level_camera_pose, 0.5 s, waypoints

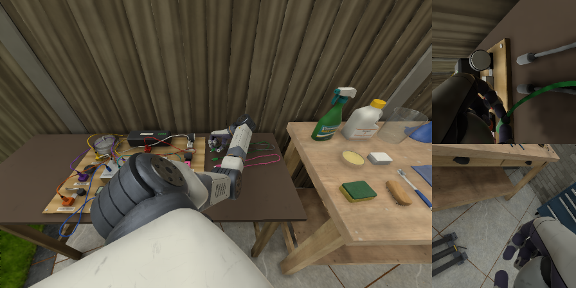R 538 356 -304, 0 100 0, 85 0 52, 6, tips 18 32 106, 18 62 108, 7 44 74, -10 40 66, -22 39 59. L -16 614 598, -43 77 -47, 73 -1 -68, 2, tips 18 -34 106, 19 -58 108, 6 -45 63, -10 -42 56, -22 -42 51. Base. Head 58 43. Camera 1448, 0 69 73, 100 0 0
R635589174500600500585500552006t500500500i500500500m500500500r500500500l500500500 L496654399457577453573499432002t500500500i500500500m500500500r500500500l500500500 B500500500 E500500

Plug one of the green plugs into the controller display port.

R635589174500600500585500552007 L494643408444578472543498410000t500495498i500505497 E499500
